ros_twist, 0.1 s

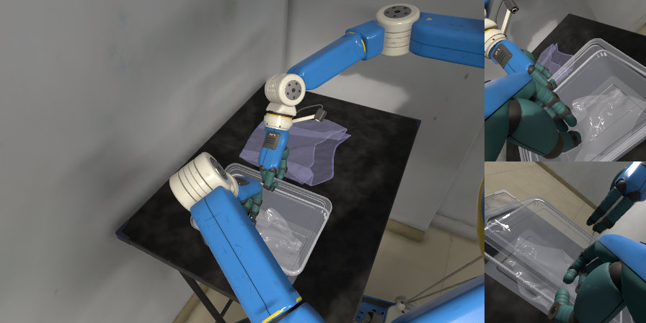R 542 50 115, -13 -3 -99, 6 100 -4, 0, tips 18 34 105, 18 61 107, 5 38 69. L 545 202 150, -1 0 -100, 5 100 0, 7, tips 16 -37 123, 21 -58 125, 4 -60 125. Base. Camera 329 604 727, 36 -65 -67, -89 -46 -2

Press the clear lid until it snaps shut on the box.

right_twist: {linear: {x: -0.001, y: -0.008, z: -0.046}, angular: {x: 0.33, y: -0.02, z: 0.00}}
right_gripper: {position: 0.000}
right_thumb: {thumb_x: 0.000, thumb_y: 0.000, thumb_z: 0.000}
right_index: {index_x: 0.000, index_y: 0.000, index_z: 0.000}
right_middle: {middle_x: 0.000, middle_y: 0.000, middle_z: 0.000}
left_twist: {linear: {x: -0.001, y: -0.014, z: -0.033}, angular: {x: 0.00, y: 0.00, z: 0.00}}
left_gripper: {position: 0.012}
left_thumb: {thumb_x: 0.000, thumb_y: 0.000, thumb_z: 0.000}
left_index: {index_x: 0.000, index_y: 0.000, index_z: 0.000}
left_middle: {middle_x: 0.000, middle_y: 0.000, middle_z: 0.000}
cmd_vel: {linear: {x: 0.000, y: 0.000}, angular: {z: 0.00}}
